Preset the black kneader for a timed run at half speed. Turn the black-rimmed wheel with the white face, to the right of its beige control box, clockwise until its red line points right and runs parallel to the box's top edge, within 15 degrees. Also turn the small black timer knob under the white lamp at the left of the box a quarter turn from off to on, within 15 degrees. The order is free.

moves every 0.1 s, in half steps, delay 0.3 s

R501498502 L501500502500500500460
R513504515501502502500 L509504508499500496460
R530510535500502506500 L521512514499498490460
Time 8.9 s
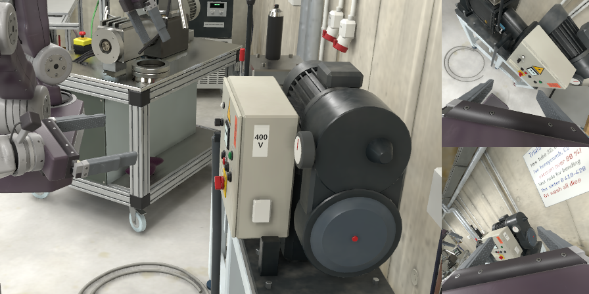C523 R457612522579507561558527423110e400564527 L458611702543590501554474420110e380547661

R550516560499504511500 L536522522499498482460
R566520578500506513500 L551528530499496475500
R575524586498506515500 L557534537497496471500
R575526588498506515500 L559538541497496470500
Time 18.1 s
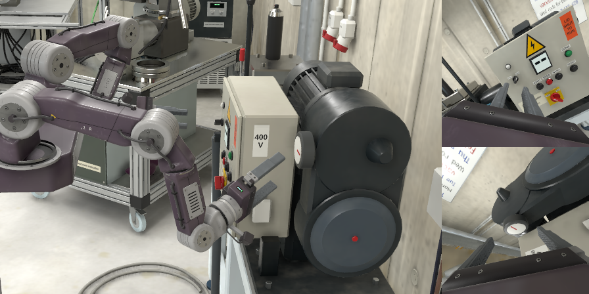C523 R540664606570468564494587549110e469626566 L481672710599507509502568427035e428610726

L496500499
L496500499
hold
hold
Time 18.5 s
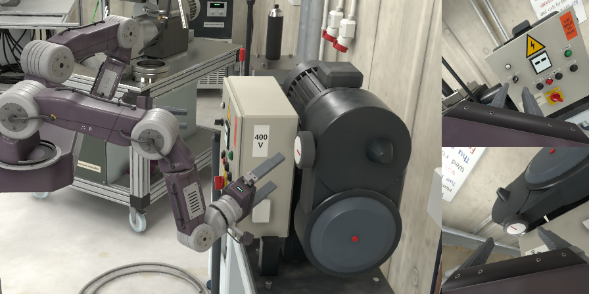C523 R540664606570468564495587549110e469626565 L480672710599507509502568427035e428610727

hold
hold
hold
hold
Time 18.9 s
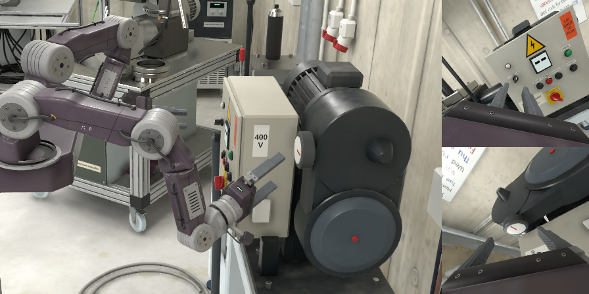C523 R540664606570468564495587549110e469626566 L480672710599507509502568427035e427610727

hold
hold
hold
hold
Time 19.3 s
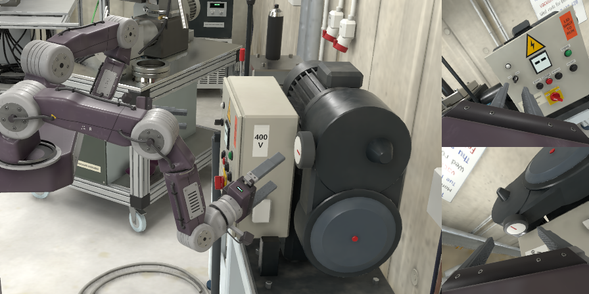C523 R540664606570468564495587549110e469626566 L480672710599507509502568427035e427610727

done
